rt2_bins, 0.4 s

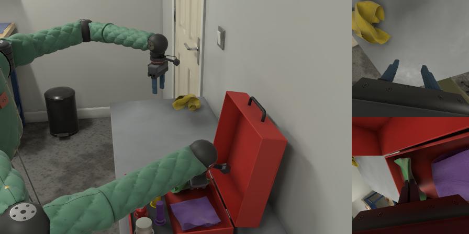R 765 -336 73, 0 58 -81, 0 -81 -58, 2. L 738 286 142, 0 0 -100, -57 -82 0, 59. Base. Camera 532 -1376 831, 15 88 -45, 99 -17 1

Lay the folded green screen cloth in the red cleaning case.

0 128 119 121 135 128 128 249 128 128 128 128 128 128 119 128 128 128
